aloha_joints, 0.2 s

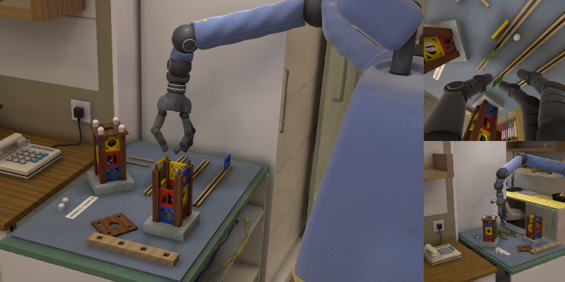R joints 109 40 -117 93 -65 23 -86, 829 -234 153, -4 22 -97, -63 -76 -15, 30, tips 0 -14 177, 15 57 178, -15 21 178. Torso joints 649. Base. Camera -287 1128 930, 53 -75 -39, -81 -58 4
[1.904, 0.695, -2.046, 1.626, -1.138, 0.399, -1.510, 0.20, 0.000, -0.014, 0.177, 0.015, 0.057, 0.178, -0.015, 0.021, 0.178, 0.649, 0.000, 0.000, 0.000]

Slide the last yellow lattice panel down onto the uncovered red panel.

[1.871, 0.682, -2.072, 1.512, -1.124, 0.407, -1.591, 0.20, 0.000, -0.014, 0.177, 0.015, 0.057, 0.178, -0.015, 0.021, 0.178, 0.650, 0.000, 0.000, 0.000]
